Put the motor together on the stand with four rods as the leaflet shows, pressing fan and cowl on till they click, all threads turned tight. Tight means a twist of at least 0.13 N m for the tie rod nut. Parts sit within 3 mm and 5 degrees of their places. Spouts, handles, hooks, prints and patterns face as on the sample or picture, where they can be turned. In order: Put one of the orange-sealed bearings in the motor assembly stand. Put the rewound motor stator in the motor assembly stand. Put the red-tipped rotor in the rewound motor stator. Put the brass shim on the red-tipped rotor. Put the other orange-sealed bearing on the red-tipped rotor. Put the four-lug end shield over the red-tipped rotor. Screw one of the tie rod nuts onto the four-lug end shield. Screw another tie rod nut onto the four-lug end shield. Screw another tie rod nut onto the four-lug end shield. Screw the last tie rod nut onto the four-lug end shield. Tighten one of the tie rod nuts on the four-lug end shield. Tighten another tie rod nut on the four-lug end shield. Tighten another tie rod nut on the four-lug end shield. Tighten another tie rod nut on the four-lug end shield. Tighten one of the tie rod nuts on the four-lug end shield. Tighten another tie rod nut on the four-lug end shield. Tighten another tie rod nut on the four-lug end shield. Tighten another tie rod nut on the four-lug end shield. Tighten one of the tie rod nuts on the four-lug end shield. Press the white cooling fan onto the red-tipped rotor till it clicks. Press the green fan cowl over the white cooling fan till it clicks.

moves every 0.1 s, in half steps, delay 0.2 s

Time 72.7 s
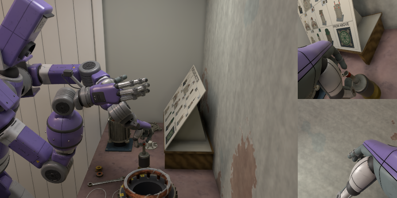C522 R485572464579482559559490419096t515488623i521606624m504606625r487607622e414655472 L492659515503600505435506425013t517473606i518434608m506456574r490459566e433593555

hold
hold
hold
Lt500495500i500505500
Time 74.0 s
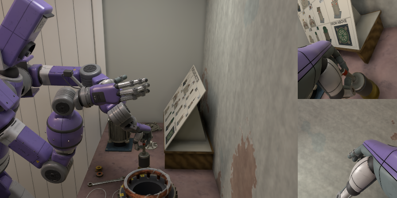C522 R485572464579482559559490420096t515488623i521606624m504606625r487607622e414655472 L492661515504600505435506425006t517471606i519444608m506456574r490459566e434596556

Lt501488495i501508493m500500497r500500497
Lt502482491i503514489
Lt502483491i504516488m500500497r500500497
Lt502482490i505520486m500500497r500500497
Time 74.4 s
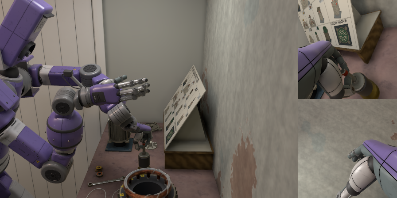C522 R485572464579483559559490420096t515488623i521606624m504606625r487607622e414655472 L492661515504600505435506425002t518468606i519447607m506456573r490459565e434596556

Lm500500497
Lm500500497r500500497
Lm500500497
L500498500m500500497r500499497
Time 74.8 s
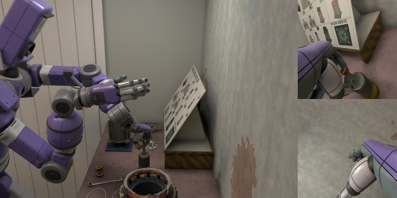C522 R485572464579482559559490420096t515488623i521606624m504606625r487607622e414655472 L492661515504600505435506425000t518466607i519446608m506456569r490459561e434595556

L500492500e500504503
L500480500m500500497r500499497e501502504
L500468500e501500507
L500458500e501494507
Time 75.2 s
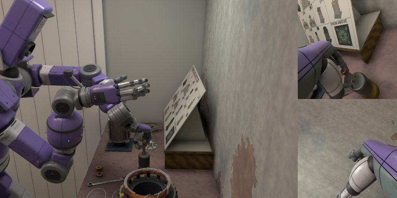C522 R485572464579483559559490419096t515488623i521606624m504606625r487607622e414655472 L491661515504600505435506425000t518467607i519446609m506456566r490458558e434596556

L500450500t501482488i505520484m500499499r500499499e501486504
L501448501e500478506
L500444500e500472503
L494440508e500470514
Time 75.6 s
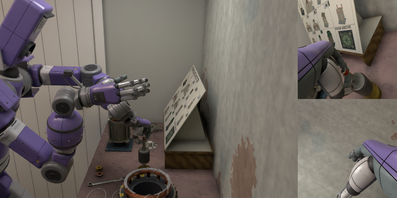C522 R485572464579482559559490420096t515488623i521606624m504606625r487607622e414655472 L492654515504600505435506425000t518467607i519446609m507456564r490458556e434595557

L485432525500498500500e498462532
L478432546e496460554
L470438561500496500500e491458569
L466448568e485450572
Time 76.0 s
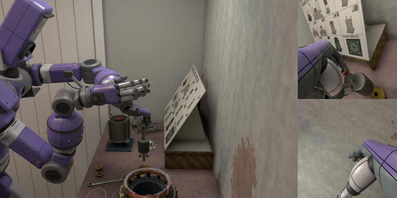C522 R485572464579482559559490420096t515488623i521606624m504606625r487607622e414655472 L490642517504600505435506424001t518467607i519446609m507455563r490457556e433589561

L466448568499496501500e478442570
L464448570499494501500e473434564
L463448568501494501500e462424558
L463450568501494501500e459430553
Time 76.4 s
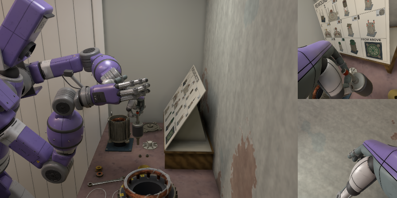C522 R485572464579482559559490420096t515488623i521606624m504606625r487607622e414655472 L484630531504600505437506423001t517467608i519446609m507455563r490457556e430579576

L464450570e453440558
L464448570500496500500e449444557
L464448570500494500500e450460558
L466446568e453476558
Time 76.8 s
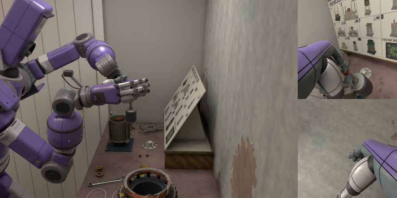C522 R485572464579482559559490420096t515488623i521606624m504606625r487607622e414655472 L476620546504600505440506421001t517467608i519446609m507455563r490457556e422565589

L464448570500496503500e452484560
L464452570500494503500e450488555
L464454570500494500500e448490552
L464466570500496500500e448498552
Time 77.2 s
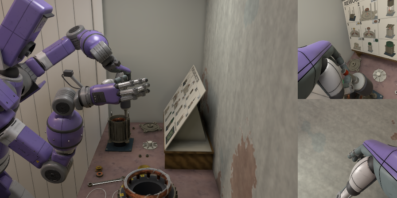C522 R485572464579482559559490420096t515488623i521606624m504606625r487607622e414655472 L468610562504600505442506419001t517467608i519446609m507455563r490457556e411558602

L463482568500496500500e449508554
L470514556501494501500e465520544
L485548528e492526524
L497562506500498500500e507524510
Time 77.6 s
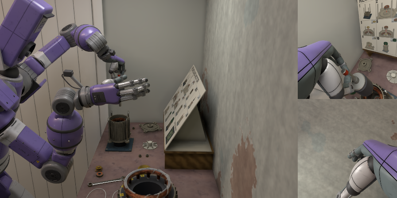C522 R485572464579482559559490420096t515488623i521606624m504606625r487607622e414655472 L460604577504600504445506417001t517467608i519446609m507455563r490457556e400558614

L500552497e508520506
L500538497e508514500
L499522499e506508500
L499508499e503504500
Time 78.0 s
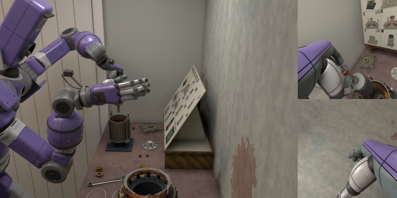C522 R485572464579483559559490419096t515488623i521606624m504606625r487607622e414655472 L459616580503600505447506416001t517467608i519446609m507455563r490457556e399564618

hold
L500496500
hold
hold
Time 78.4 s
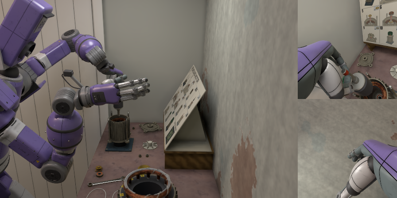C522 R485572464579483559559490420096t515488623i521606624m504606625r487607622e414655472 L459620580503600505447506416001t517467608i519447609m507455563r490457556e400565618

hold
hold
L499494499
hold
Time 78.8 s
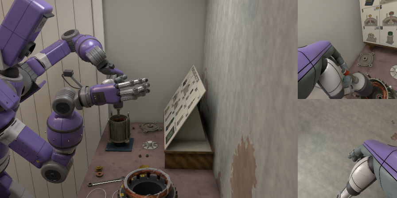C522 R485572464579483559559490420096t515488623i521606624m504606625r487607622e414655472 L459620581503600505447506416001t517467608i519447609m507455563r490457556e400565618

hold
L499504499
L497514497499500499500
L497528497
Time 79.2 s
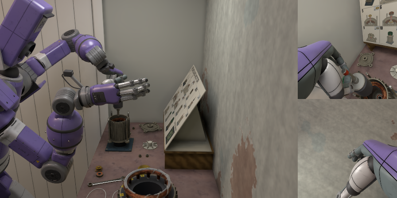C522 R485572464579483559559490420096t515488623i521606624m504606625r487607622e414655472 L459619580503600505447506415001t517467608i519447609m507455563r490457556e400565618

L499538499499500499500
L500542500e507516502
L500540500e509512497
L499532499e509512497
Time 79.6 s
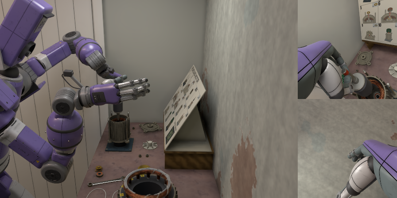C522 R485572464579483559559490420096t515488623i521606624m504606625r487607622e414655472 L458626580504600504447506415001t517467608i519447609m507455563r490457556e402568619

L499528499e507512499
L499526499e507514499
L500526500e506512500
L500524500e507510496
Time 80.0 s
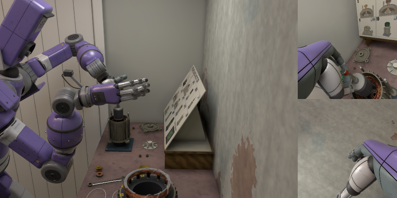C522 R485572464579483559559490419096t515488623i521606624m504606625r487607622e414655472 L458634580504600504447506415001t517467608i519447609m507455563r490457556e403571618

L499524499e506512500
L499522499e506508497
L500520500
L499518501
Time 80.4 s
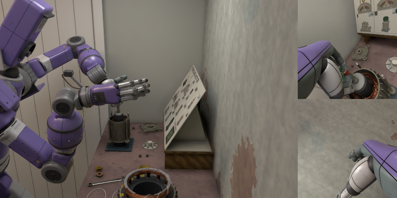C522 R485572464579483559559490420096t515488623i521606624m504606625r487607622e414655472 L458641580504600504447506415001t517467608i519447609m507455563r490457556e405574618

L499512499
L499508499
L500506500
L497504500
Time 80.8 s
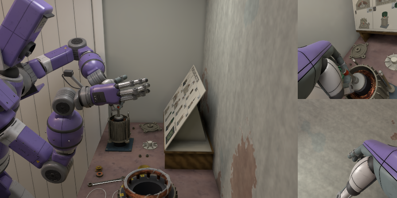C522 R485572464579483559559490420096t515488623i521606624m504606625r487607622e414655472 L458646580504600504447506415001t517467608i519447609m507455563r490457556e406576618

L497504500500500500500
hold
hold
L500498500
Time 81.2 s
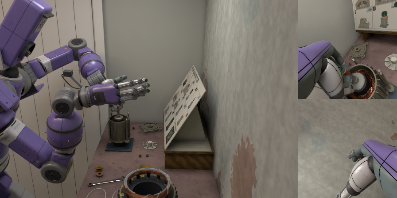C522 R485572464579482559559490420096t515488623i521606624m504606625r487607622e414655472 L458646580505600504447506415001t517466607i519446609m507455563r490457556e406577618

L500490500
L500482500
L501472499
L500472500
L500478500
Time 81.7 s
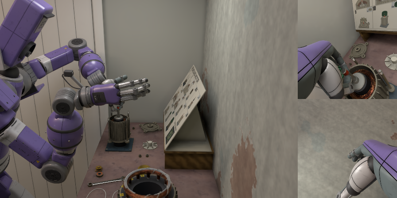C522 R485572464579483559559490420096t515488623i521606624m504606625r487607622e414655472 L458646580504600504447506415001t517467608i519447609m507455563r490457556e406576618

L500486500
hold
Lt501482488i505520483
hold
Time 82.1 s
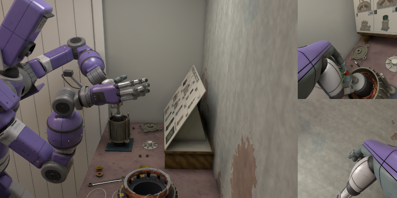C522 R485572464579483559559490420096t515488623i521606624m504606625r487607622e414655472 L458642580504600504447506415001t517467608i519447609m507455563r490457556e405575618

hold
L500502500499500499500
L499508501
L499512501497500500500
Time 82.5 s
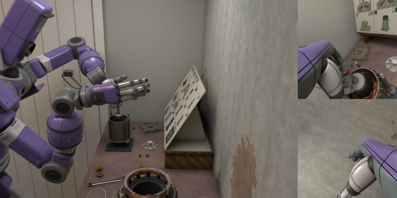C522 R485572464579483559559490420096t515488623i521606624m504606625r487607622e414655472 L458642580504600504447506415001t517466608i519446609m507455563r490457556e405575618

L499512501
L500510500
L500508500e501500499
L499508499e501498499
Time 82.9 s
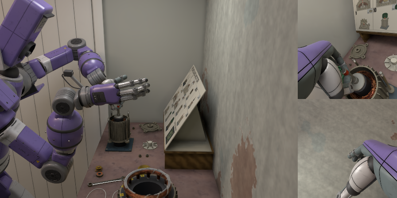C522 R485572464579483559559490420096t515488623i521606624m504606625r487607622e414655472 L458645580505600503447505415001t517466608i519446609m507455563r490457556e405577619

L497512500e504504496
L499512501e501508501
Le501502499
hold
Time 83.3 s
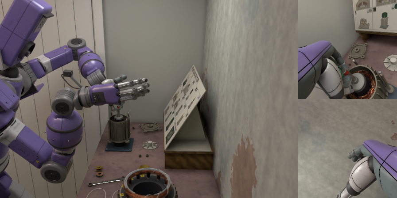C522 R485572464579482559559490419096t515488623i521606624m504606625r487607622e414655472 L459646580506600503447505415001t517466607i519446609m507455563r490457556e405577619

hold
L499496499
L500490500
L500482500
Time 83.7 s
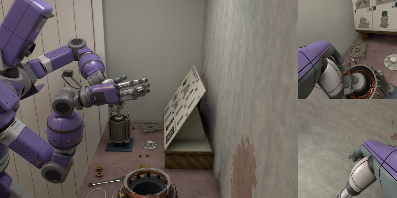C522 R485572464579483559559490420096t515488623i521606624m504606625r487607622e414655472 L459647580505600503447505415001t517466607i519446609m507455563r490457556e406577619

L500472500
L501470499
L500476500
L500486500
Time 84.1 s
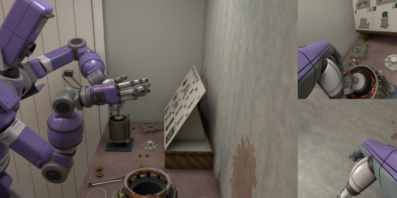C522 R485572464579483559559490420096t515488623i521606624m504606625r487607622e415655472 L458645580505600503447505415001t516466608i519447609m507455563r490457556e405576619

hold
hold
L500504500499500499500
L501512501496500498500
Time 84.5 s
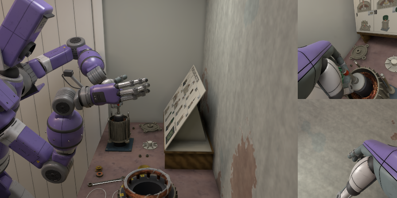C522 R485572464579483559559490420096t515488623i521606624m504606625r487607622e414655472 L459642580505600503447505415001t516466608i519447609m507455563r490457556e404575619

L500516503
L500514503
L500510500
L499508499
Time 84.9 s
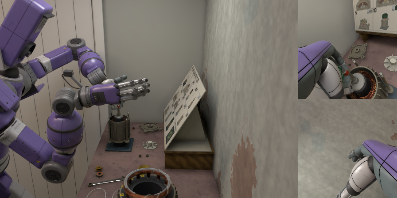C522 R485572464579483559559490420096t515488623i521606624m504606625r487607622e414655472 L459645581505600501447504415001t516466608i519447609m507455563r490457556e404577620

L499508499
hold
hold
L500500500
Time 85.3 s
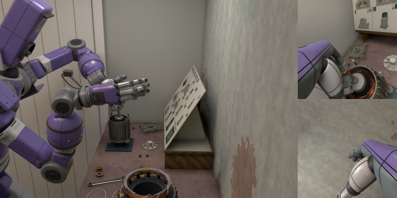C522 R485572464579482559559490420096t515488623i521606624m504606625r487607622e414655472 L459646581506600501447504415001t516466607i519446609m507455563r490457556e405578620

L499492501
L499484501
L500474500e494486500
L500470497e494484500
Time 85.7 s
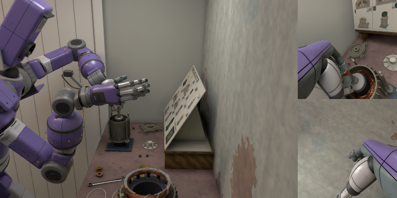C522 R485572464579483559559490420096t515488623i521606624m504606625r487607622e414655472 L459647581505600501447504415001t516466608i519447609m507455563r490457556e404578620

L499478499e497488497
L500488500e497494500
Le499494499
hold
